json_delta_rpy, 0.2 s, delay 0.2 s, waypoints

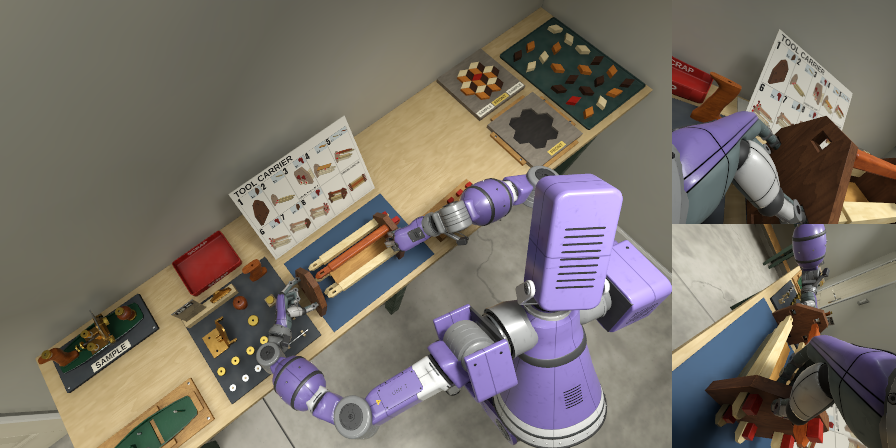R 434 187 130, 49 12 -86, -22 98 1, 13, tips 16 35 124, 23 63 124, 4 63 123, -10 40 66. L 403 499 88, 22 -91 -37, -97 -23 -1, 54, tips 14 -1 125, 14 -94 126, 6 -45 63, -11 -43 55. Base. Camera 78 443 1349, 36 -8 -93, -39 -92 -8

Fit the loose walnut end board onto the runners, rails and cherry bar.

{"right": {"position": {"x": 0.8, "y": -3.3, "z": -6.1}, "rotation": {"roll": -0.8, "pitch": 0.3, "yaw": -0.2}, "grip": 0.00, "thumb": {"thumb_x": 3.7, "thumb_y": 27.4, "thumb_z": -11.6}, "index": {"index_x": -1.3, "index_y": -13.4, "index_z": -5.0}, "middle": {"middle_x": 0.6, "middle_y": -13.0, "middle_z": -6.0}, "ring": {"ring_x": 0.0, "ring_y": -0.1, "ring_z": -0.3}}, "left": {"position": {"x": 1.7, "y": -6.9, "z": 0.0}, "rotation": {"roll": 0.6, "pitch": 0.2, "yaw": 0.0}, "grip": 0.40, "thumb": {"thumb_x": 2.7, "thumb_y": -36.0, "thumb_z": -3.0}, "index": {"index_x": 3.2, "index_y": 36.8, "index_z": -2.7}, "middle": {"middle_x": 0.0, "middle_y": -0.1, "middle_z": 0.0}, "ring": {"ring_x": 0.0, "ring_y": 0.0, "ring_z": -0.1}}, "base": {"forward": 0.0, "left": 0.3, "turn_left": 0.0}}
